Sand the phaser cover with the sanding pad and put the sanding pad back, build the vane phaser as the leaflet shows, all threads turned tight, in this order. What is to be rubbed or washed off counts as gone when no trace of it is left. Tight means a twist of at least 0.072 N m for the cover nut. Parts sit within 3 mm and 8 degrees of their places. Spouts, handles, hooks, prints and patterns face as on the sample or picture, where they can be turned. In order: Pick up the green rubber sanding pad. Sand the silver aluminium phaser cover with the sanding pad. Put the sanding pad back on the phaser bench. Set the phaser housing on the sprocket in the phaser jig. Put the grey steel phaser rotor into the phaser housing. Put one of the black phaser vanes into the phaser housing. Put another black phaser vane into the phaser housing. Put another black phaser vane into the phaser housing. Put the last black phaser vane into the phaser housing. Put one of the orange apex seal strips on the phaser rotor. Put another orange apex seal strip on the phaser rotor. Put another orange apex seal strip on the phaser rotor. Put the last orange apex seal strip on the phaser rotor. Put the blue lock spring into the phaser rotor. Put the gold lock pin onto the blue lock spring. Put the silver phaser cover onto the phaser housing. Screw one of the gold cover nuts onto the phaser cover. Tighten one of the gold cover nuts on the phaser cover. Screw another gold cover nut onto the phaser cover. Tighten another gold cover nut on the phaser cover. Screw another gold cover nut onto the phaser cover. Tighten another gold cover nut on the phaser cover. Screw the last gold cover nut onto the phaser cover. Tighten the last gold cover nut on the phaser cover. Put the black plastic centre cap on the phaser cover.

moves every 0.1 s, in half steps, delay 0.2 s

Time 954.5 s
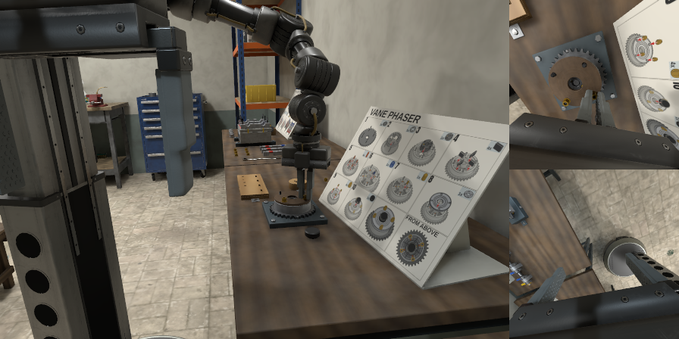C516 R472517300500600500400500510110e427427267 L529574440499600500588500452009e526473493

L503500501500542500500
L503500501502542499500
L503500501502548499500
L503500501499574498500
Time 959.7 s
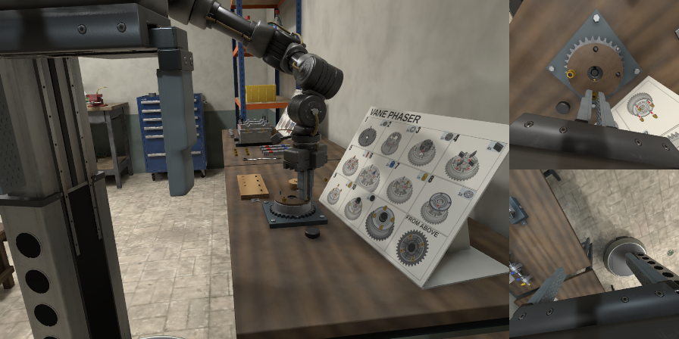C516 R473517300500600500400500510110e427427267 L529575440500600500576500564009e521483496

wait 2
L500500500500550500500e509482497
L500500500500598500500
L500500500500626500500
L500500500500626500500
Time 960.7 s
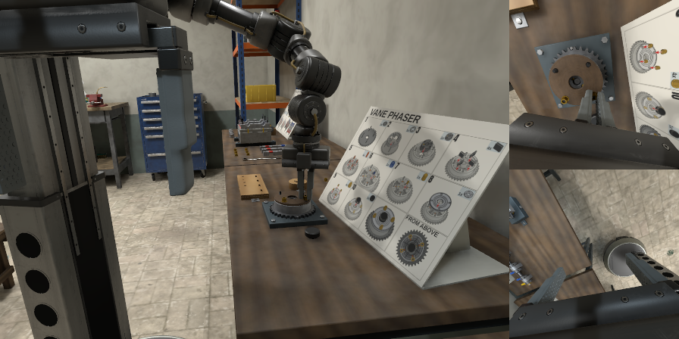C516 R472517300500600500400500510110e427427267 L529575440500600500592500461009e524477494

L500500500500626500500e513466481
L500500500500628500500
L500500500500626500500
L500500500500626500500
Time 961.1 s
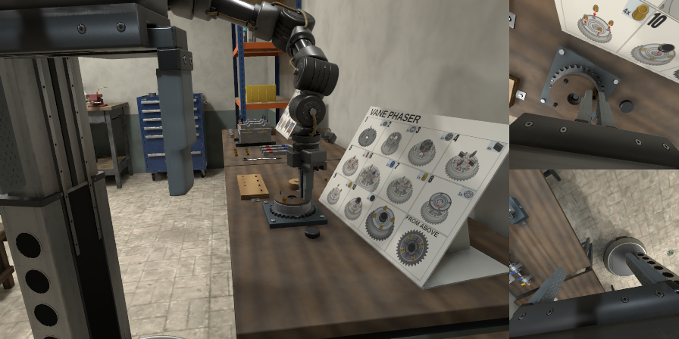C516 R472517300500600500400500510110e427427267 L529575440500600500527500404009e527470491

L500500500500628500500e506480485
L500500500500626500500e502490495
L500500500500626500500e500498500
L500500500500626500500e499500504
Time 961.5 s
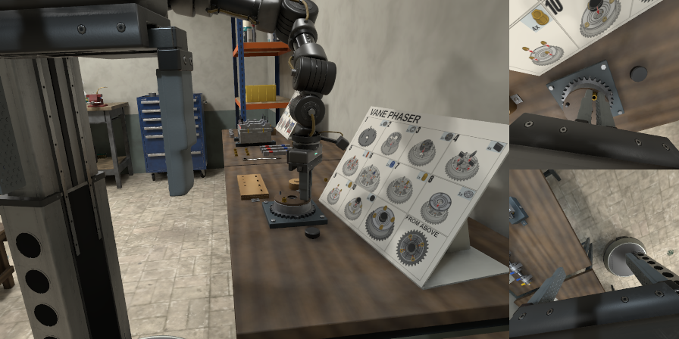C516 R472517300500600500400500510110e427427267 L529575440500600500442500418009e529465487

L500500500500626500500e499504503
L500500500500626500500e500500500
L500500500500626500500e501498502
L500500500500628500500e501498502
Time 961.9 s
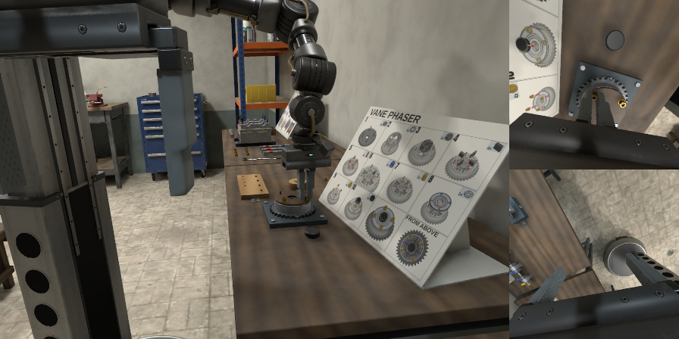C516 R473517300500600500400500510110e427427267 L529575440500600500400500493009e529465486

L500500500500628500500e501494497
L500500500500620500500
L500500500500586500500
L500500500500550500500
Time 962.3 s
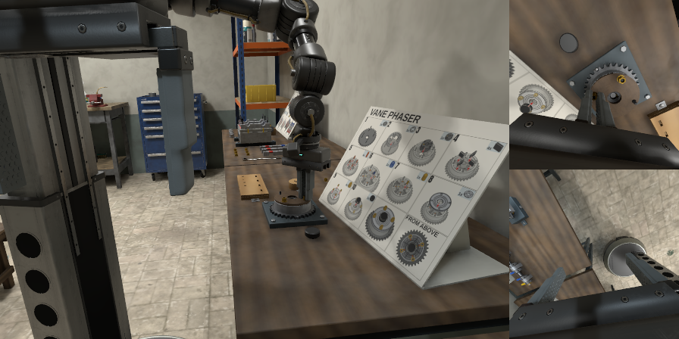C516 R473517300500600500400500510110e427427267 L529575440500600500431500573009e529464486

L500500500500528500500
L500500500500524500500
L500500500500524500500
L500500500500522500500
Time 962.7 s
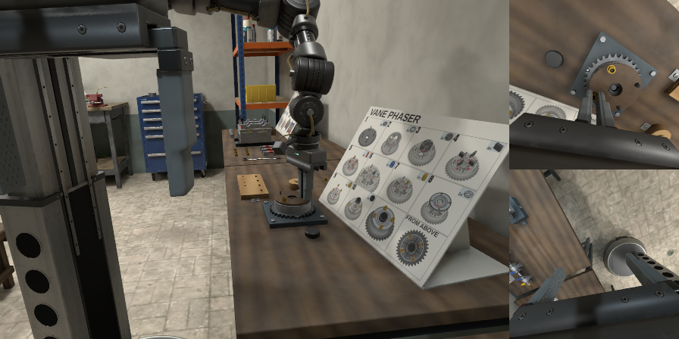C516 R473517300500600500400500510110e427427267 L529575440500600500462500592009e529461484

L500500500500522500500
L500500500500522500500
L500500500500524500500e502486487
L500500500500524500500e504474473
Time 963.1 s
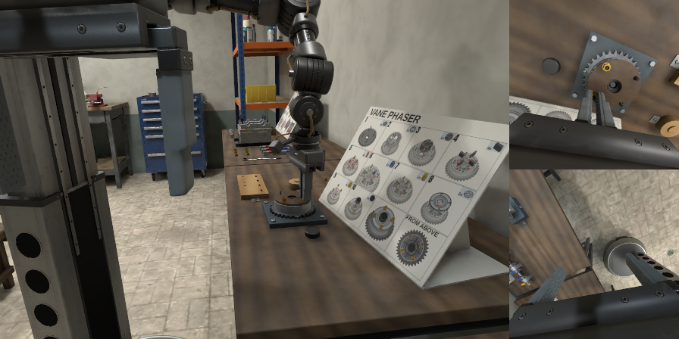C516 R473517300500600500400500510110e427427267 L529575440500600500477500597009e530460483

L500500500500520500510e503472465
L500500500500512500507
hold
hold
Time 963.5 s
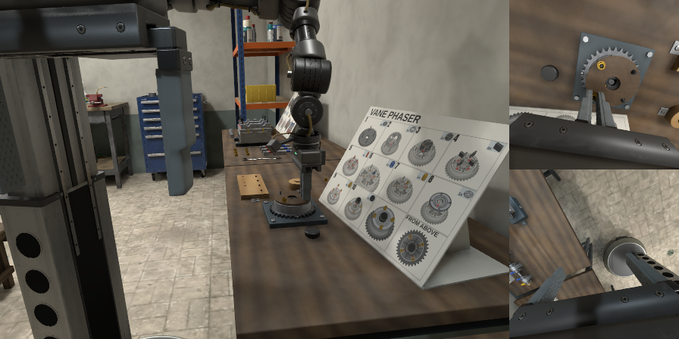C516 R472517300500600500400500510110e427428267 L529575440500600500492500600009e530456479

L503498501500486500500
L500498500500444500500e498522526
L500500500500404500500
L500502500500384500500e492548545
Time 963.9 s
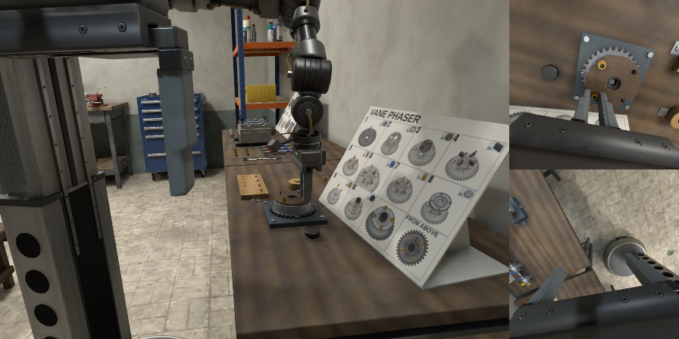C516 R473517300500600500400500510110e427427267 L529575440500600500486500599016e530456478

L501500502500380500500e489552542
L499500503500380500500
L500500500500382500500
L500500500500380500500
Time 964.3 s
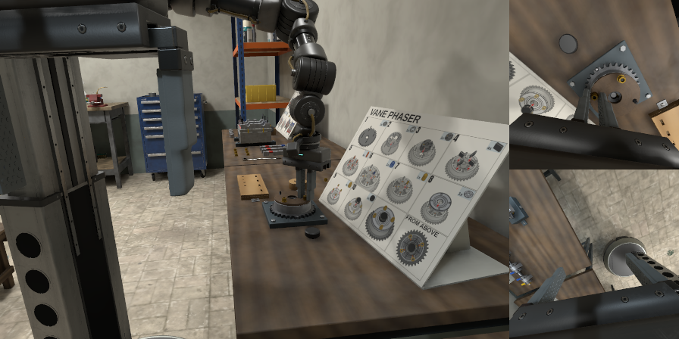C516 R473517300500600500400500510110e427427267 L529575440500600500419500559016e529464486

L500500500500380500500
L500500500500382500500
L500500500500382500500
L500500500500382500500e491524510
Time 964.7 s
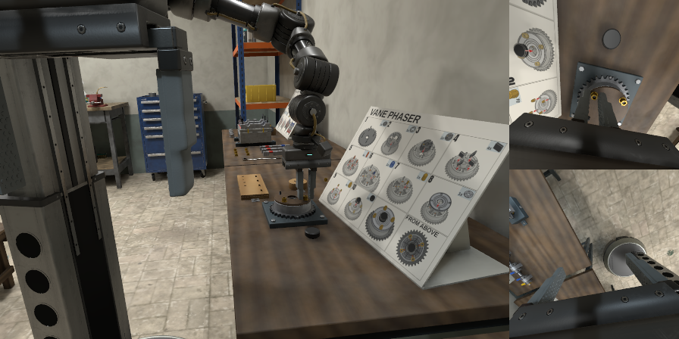C516 R473517300500600500400500510110e427427267 L529575440500600500402500479016e527471491

L499502503500380500500
L500500500500380500500
L498500501500380500500e489524506
L500500500500382500500
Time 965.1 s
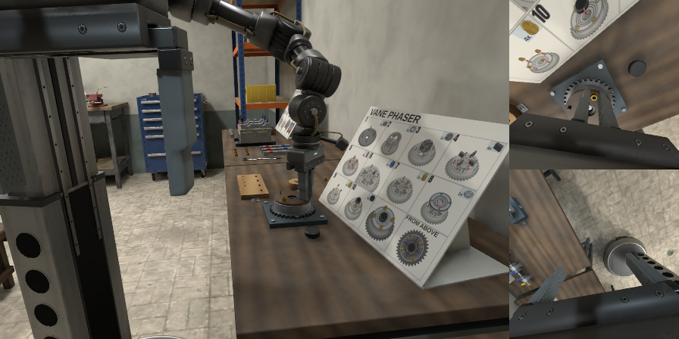C516 R473517300500600500400500510110e427427267 L529575440500600500450500414016e524476494

L500500500500380500500
L500500500500380500500e494512502
L500500500500380500500
L500500500500380500500e498504501
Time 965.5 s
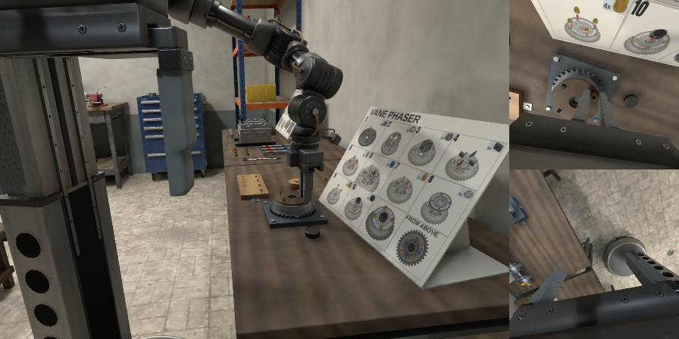C516 R473517300500600500400500510110e427427267 L529575440500600500530500405016e522482496

L498502501500380500500e501498497
L502498499500380500500e503494497
L500498500500382500500e503494497
L498500501501380502500
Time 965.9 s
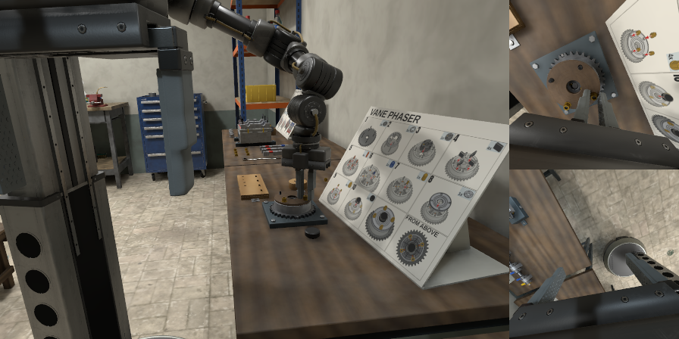C516 R473517300500600500400500510110e427427267 L529575440500600500591499459016e522482496

L500500500500382500500e500500500
L498502501500382500500e498502501
L502498499500382500500e503494501
L498500501498380501500
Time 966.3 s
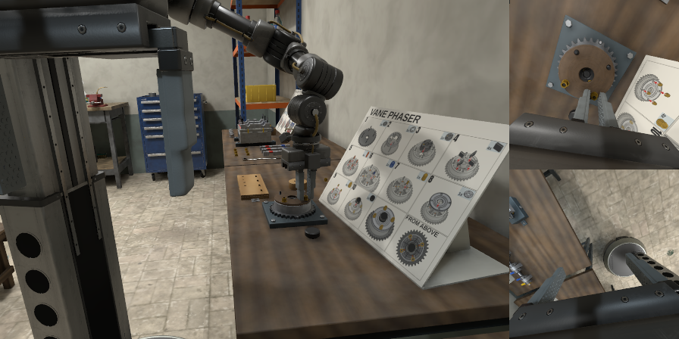C516 R473517300500600500400500510110e427427267 L529575440500600500592500540016e521483496

L500500500500382500500e493514504
L499500503500380500500
L500500500500394500484
L501500502500434500500
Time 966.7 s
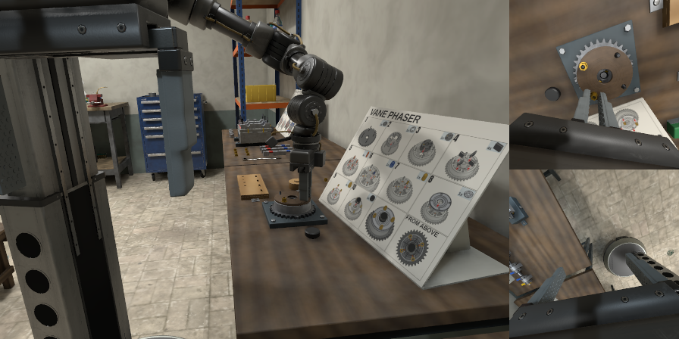C516 R473517300500600500400500510110e427427267 L529575440500600500532500595016e521484496

hold
L500500500
hold
hold
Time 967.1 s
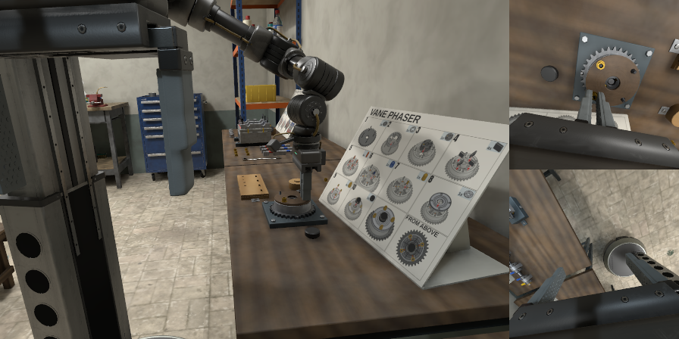C516 R473517300500600500400500510110e427427267 L529575440500600500493500600009e519487497

L500500500500550500500
L500500500500598500500
L500500500500626500500e517470494
L500500500500626500500
L500500500500628500500
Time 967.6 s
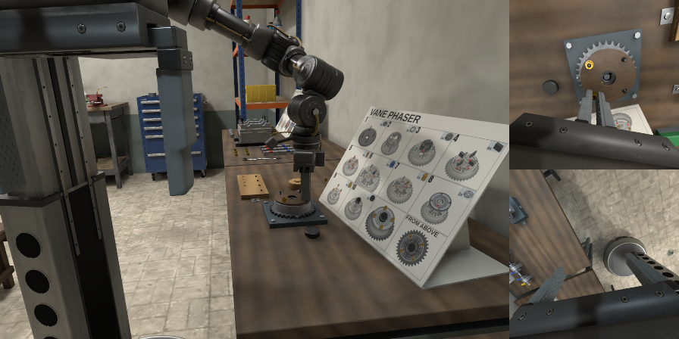C516 R472517300500600500400500510110e427427267 L529575440500600500535500594009e520485496

L500500500500626500500
L500500500500624500500e514468487
L500500500500626500500
L500500500499626498500
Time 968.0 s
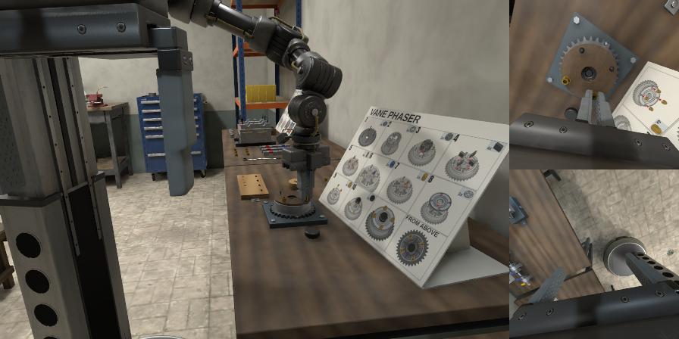C516 R472517300500600500400500510110e427428267 L529575440500600500595500531009e523480495

L500500500499628498500
L500500500500626500500e514466480
L500500500500626500500
L500500500499626498500
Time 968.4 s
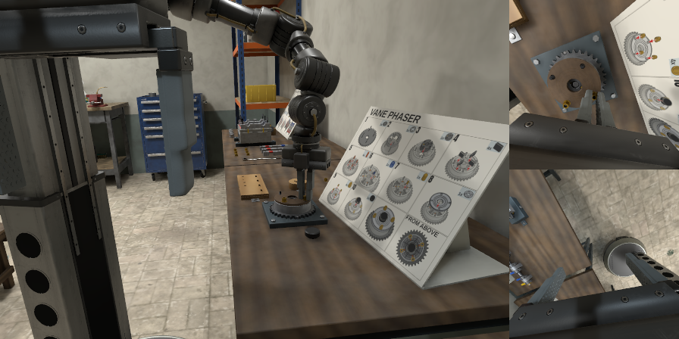C516 R473517300500600500400500510110e427427267 L529575440500600499584500446009e525474493

L500500500499626498500
L500500500500626500500
L500500500500626500500e505480484
L500500500500628500500e502492493
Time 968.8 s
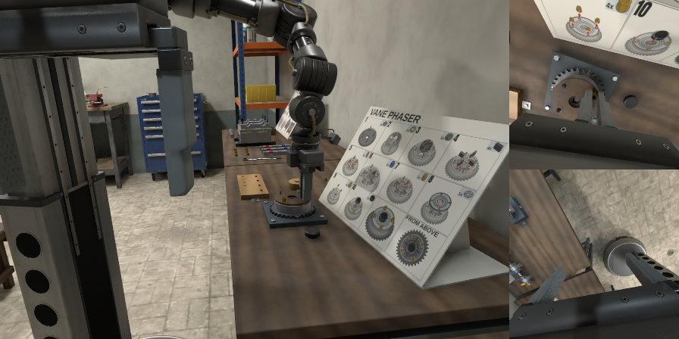C516 R473517300500600500400500510110e427428267 L529575440500600499512500401009e528467489

L500500500499624498500e500500500
L500500500499624498500e500500500
L500500500500626500500e499502503
L500500500500628500500
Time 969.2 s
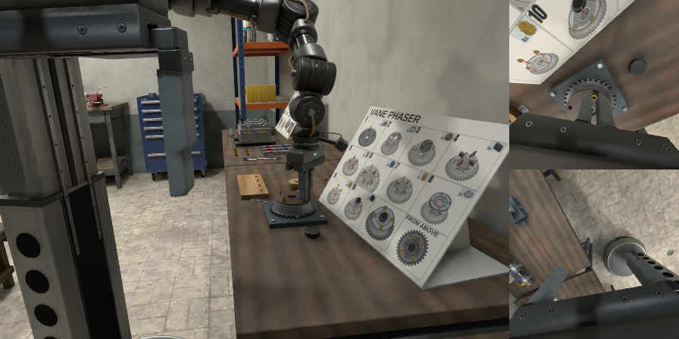C516 R473517300500600500400500510110e427427267 L529575440500600500431500428009e529465487

L500500500500626500500e501498497
L500500500500626500500e499504504
L500500500500626500500e499504504
L500500500500626500500e500498500
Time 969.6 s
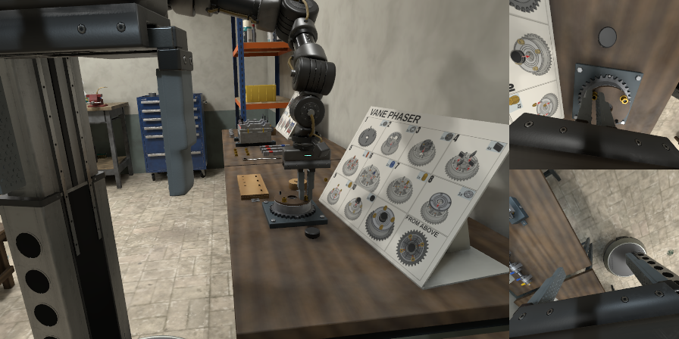C516 R472517300500600500400500510110e427427267 L529575440500600500400500509009e529464486

L500500500500628500500
L500500500500626500500
L500500500500620500510
L500500500500576500507
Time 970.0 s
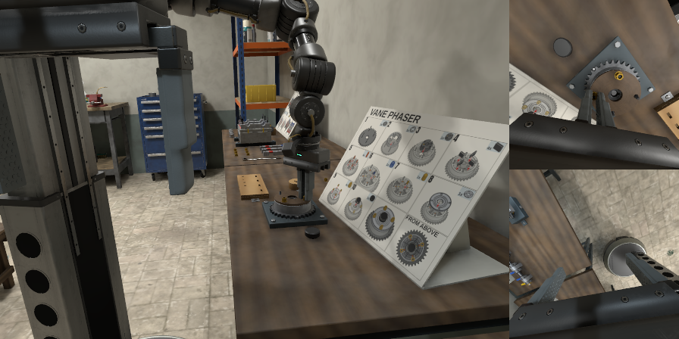C516 R472517300500600500400500510110e427427267 L529575440500600500444500583009e529464486

L500500500500532500500
hold
L500498500500492500500
L500498500500454500500
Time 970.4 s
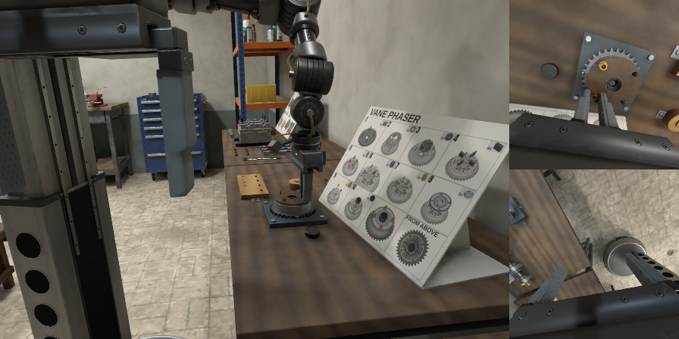C516 R473517300500600500400500510110e427428267 L529575440500600500486500599016e530460482

L500500500500410500500
L501502502500386500500
L501500502500380500500
L500500500500382500500
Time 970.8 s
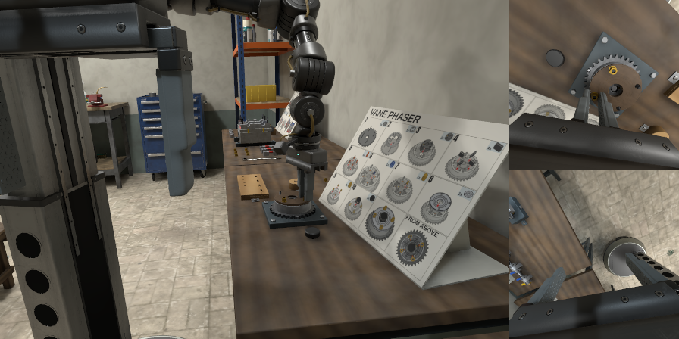C516 R472517300500600500400500510110e427427267 L529575440500600500448500585016e529462484

L500500500500382500500
L500500500500380500500
L500500500500378500500
L498500501500380500500
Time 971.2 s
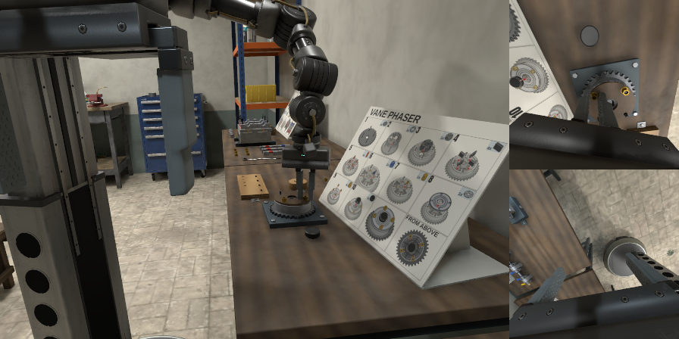C516 R473517300500600500400500510110e427427267 L529575440500600500402500519016e528468489

L498500501500382500500
L501500502500382500500
L501500502500382500500
L500500500500380500500e489524506
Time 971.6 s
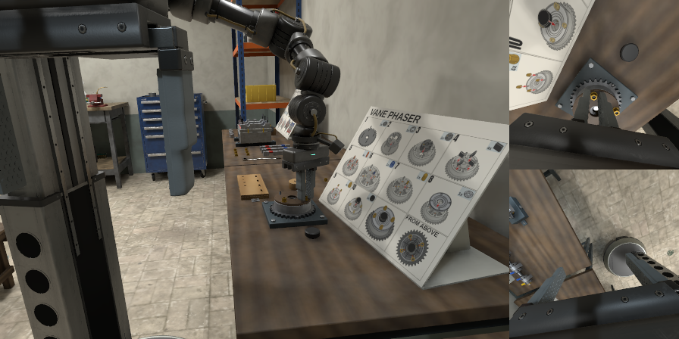C516 R473517300500600500400500510110e427427267 L529575440500600500420500440016e525475493

L499500498500380500500
L500500500500380500500
L498502501500382500500e489522504
L500500500500380500500e496508499
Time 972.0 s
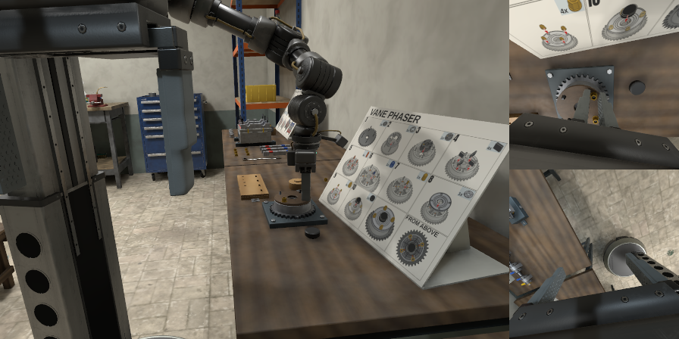C516 R473517300500600500400500510110e427427267 L529575440500600499492499400016e523480495

L500500500500380500500e502496499
L500500500500380500500e501498497
L500500500501388502484e499502498
L500500500501426502500
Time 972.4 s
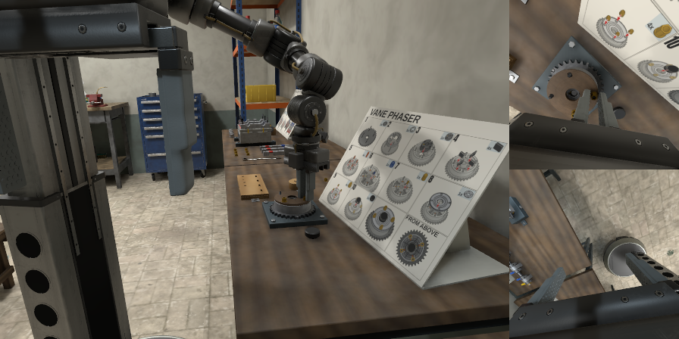C516 R473517300500600500400500510110e427427267 L529575440500600500568499427016e521482496

L500500500500468500500
hold
hold
hold
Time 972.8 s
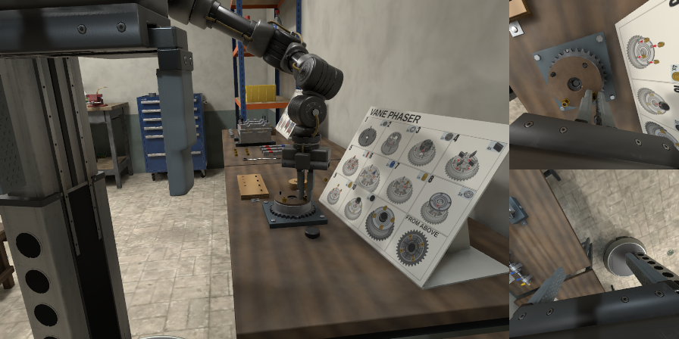C516 R473517300500600500400500510110e427427267 L529575440500600500593500463009e521483496

L500500500500544500500
L500500500500586500500
L500500500500610500500e514470493
L500500500500608500500
L500500500500610500500
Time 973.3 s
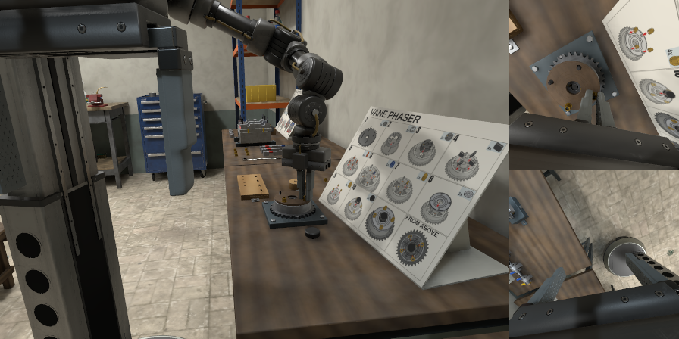C516 R472517300500600500400500510110e427427267 L529575440500600500579500438009e522481495

L500500500500606500500
L500500500500592500500
L500500500500576500500
L500500500500566500500
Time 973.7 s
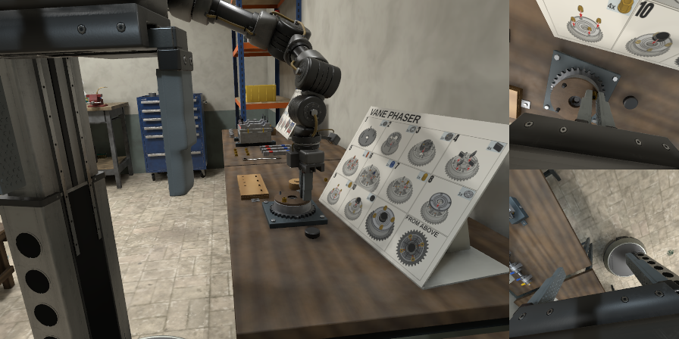C516 R472517300500600500400500510110e427427267 L529575440500600500515500401009e525476493

L500500500500566500500
L500500500500564500500e509478489
L500500500500566500500
L500500500500566500500
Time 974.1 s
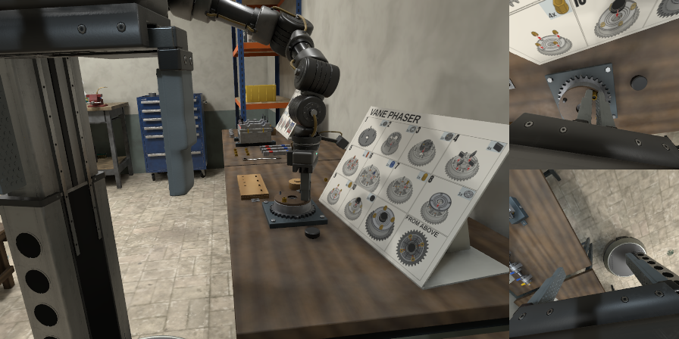C516 R472517300500600500400500510110e427427267 L529575440500600500465500406009e526473492

L500500500500564500500
L500500500500564500500
L500500500500488500500
hold
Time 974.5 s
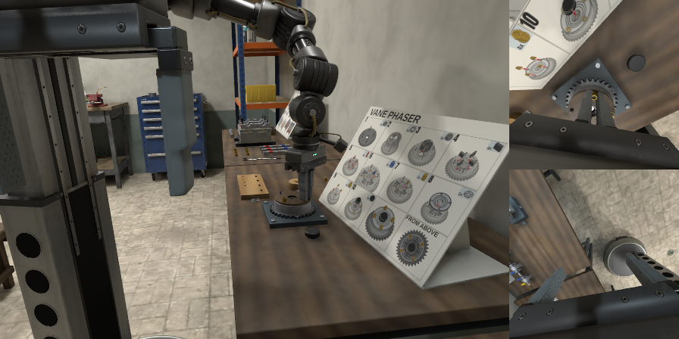C516 R473517300500600500400500510110e427427267 L529575440500600500427500431009e527469489

hold
hold
hold
L500500500500520500500
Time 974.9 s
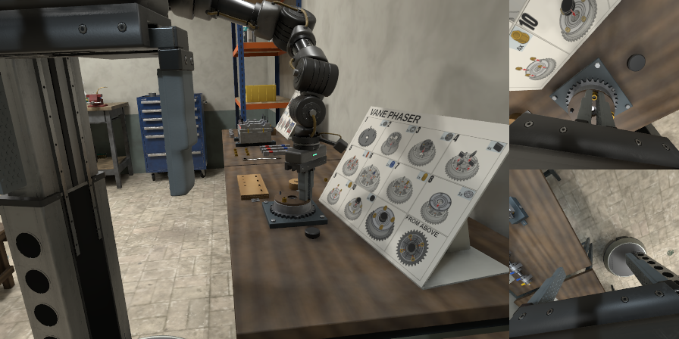C516 R473517300500600500400500510110e427427267 L529575440500600500431500428009e527470490

L500500500500538500500
L500500500499532498500
hold
L501500502500504500500
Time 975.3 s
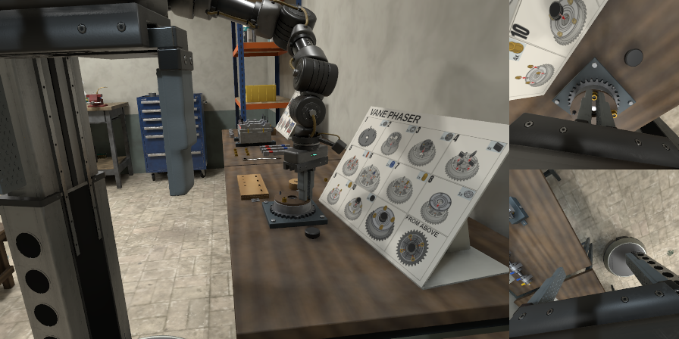C516 R473517300500600500400500510110e427427267 L529575440500600500420500440009e527469489

hold
hold
L501500502500500500511
hold
hold
